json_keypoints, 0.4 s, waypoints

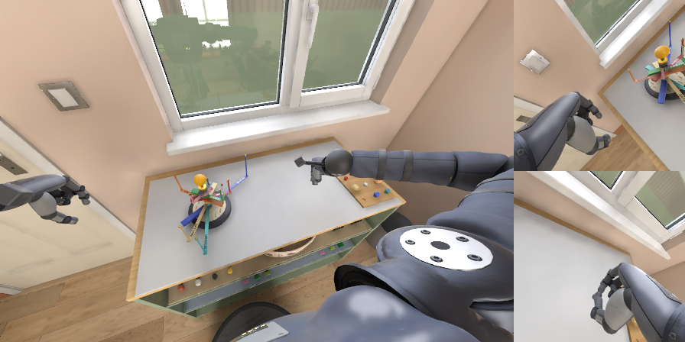R 432 -432 112, 2 -2 -100, 84 -54 2, 2, tips 18 34 106, 18 57 108, 7 45 63, -10 43 56, -22 42 51. L 501 252 270, 2 -1 -100, -94 33 -2, 20, tips 15 -22 125, 15 -72 126, 6 -43 74, -10 -40 66, -21 -39 60. Base. Head -26 46. Camera 123 -35 624, 63 -30 -72, -43 -90 0
{"right": {"points": [430.3, -430.3, 232.1, 423.2, -426.3, 111.8, 441.7, -438.1, 112.4], "thumb": [17.9, 34.0, 106.0], "index": [18.4, 56.9, 108.0], "middle": [6.6, 45.0, 62.9], "ring": [-9.9, 42.9, 56.0], "little": [-21.7, 41.5, 51.3]}, "left": {"points": [498.5, 253.0, 389.9, 482.1, 258.6, 269.5, 519.8, 245.2, 270.4], "thumb": [14.7, -22.4, 124.7], "index": [15.2, -71.8, 126.1], "middle": [5.9, -43.2, 73.6], "ring": [-9.7, -40.3, 65.7], "little": [-21.1, -39.0, 59.5]}, "base": [0.0, 0.0, 0.000], "head": [-0.449, 0.801]}

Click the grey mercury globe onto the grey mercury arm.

{"right": {"points": [464.7, -352.7, 254.5, 457.9, -350.5, 134.3, 477.3, -355.6, 134.8], "thumb": [18.5, 40.4, 102.5], "index": [19.7, 49.2, 104.1], "middle": [6.6, 45.1, 62.9], "ring": [-10.0, 43.2, 55.8], "little": [-21.1, 40.6, 51.9]}, "left": {"points": [498.6, 253.4, 389.8, 482.0, 258.9, 269.4, 519.9, 245.4, 270.3], "thumb": [14.8, -21.7, 124.7], "index": [15.0, -72.0, 126.0], "middle": [5.8, -43.4, 73.9], "ring": [-9.7, -40.3, 65.4], "little": [-20.8, -38.9, 59.5]}, "head": [-0.452, 0.801]}
